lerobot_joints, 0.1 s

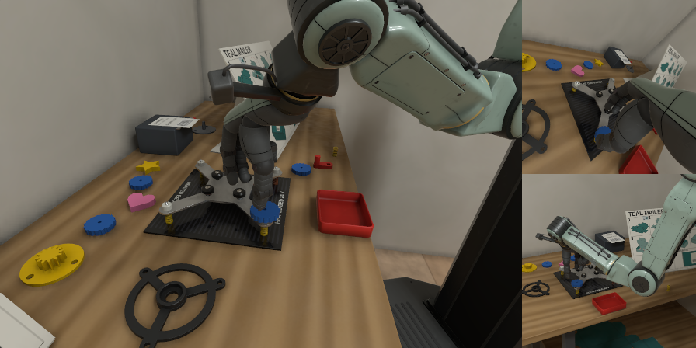R joints -16 11 102 -39 -107 76, 564 12 98, 1 0 -100, 29 -96 0, 58, tips 19 18 148, 30 94 150, 8 95 150, -13 48 80. Torso joints 664. Camera 611 375 317, -16 -86 -48, -99 17 2
{"j1.pos": -16.3, "j2.pos": 11.2, "j3.pos": 101.9, "j4.pos": -39.4, "j5.pos": -107.4, "j6.pos": 75.8, "grip.pos": 50, "thumb_x.pos": 19.3, "thumb_y.pos": 17.7, "thumb_z.pos": 148.3, "index_x.pos": 30.4, "index_y.pos": 94.4, "index_z.pos": 149.8, "middle_x.pos": 8.4, "middle_y.pos": 95.2, "middle_z.pos": 149.8, "ring_x.pos": -13.3, "ring_y.pos": 48.5, "ring_z.pos": 79.8, "t1.pos": 664.0}

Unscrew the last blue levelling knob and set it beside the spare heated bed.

{"j1.pos": -17.6, "j2.pos": 10.2, "j3.pos": 102.8, "j4.pos": -39.9, "j5.pos": -111.0, "j6.pos": 78.9, "grip.pos": 51, "thumb_x.pos": 19.4, "thumb_y.pos": 17.8, "thumb_z.pos": 148.4, "index_x.pos": 30.4, "index_y.pos": 94.4, "index_z.pos": 149.8, "middle_x.pos": 8.4, "middle_y.pos": 95.1, "middle_z.pos": 149.8, "ring_x.pos": -13.3, "ring_y.pos": 48.5, "ring_z.pos": 79.9, "t1.pos": 664.0}
